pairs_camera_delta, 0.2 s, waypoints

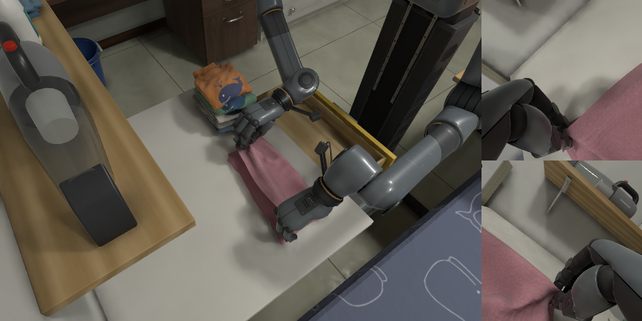R 12 -46 897, -48 74 47, -68 3 -74, 0, tips 16 41 122, 24 55 124, 6 56 124, -13 51 121. L 108 148 772, -2 57 82, 90 -35 26, 0, tips 15 -39 124, 24 -51 125, 6 -48 125, -13 -47 121. Base. Camera 1496, 0 -57 -82

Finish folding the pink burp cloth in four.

R: position x=-1 y=+5 z=+6 rotation rx=-1.0 ry=-0.6 rz=+1.3 thumb thumb_x=+3 thumb_y=+13 thumb_z=-5 index index_x=-1 index_y=-9 index_z=-3 middle middle_x=+0 middle_y=-4 middle_z=-2 ring ring_x=+0 ring_y=+1 ring_z=+0 | L: position x=-3 y=+6 z=+4 rotation rx=+0.0 ry=+0.5 rz=-0.3 thumb thumb_x=+4 thumb_y=-25 thumb_z=-10 index index_x=-1 index_y=+16 index_z=-7 middle middle_x=+0 middle_y=+6 middle_z=-3 ring ring_x=+0 ring_y=-1 ring_z=+0 | base forward=+0 left=+0 turn_left=+0.0
